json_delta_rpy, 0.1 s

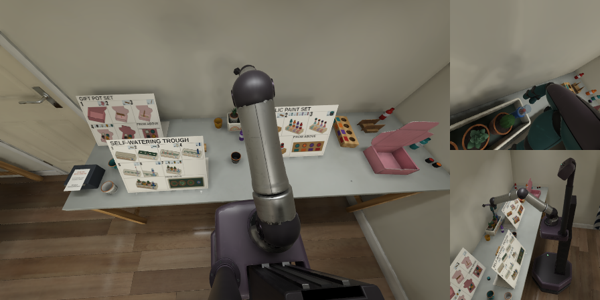R 711 -75 1014, 0 0 -100, 57 -82 0, 90, tips 15 -6 124, 24 100 126, 6 99 125, -10 40 66, -22 39 60. Base. Camera 13 149 1589, 54 -4 -84, -6 -100 0

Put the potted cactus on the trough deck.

{"arm": {"position": {"x": -1.5, "y": 2.0, "z": 5.1}}}
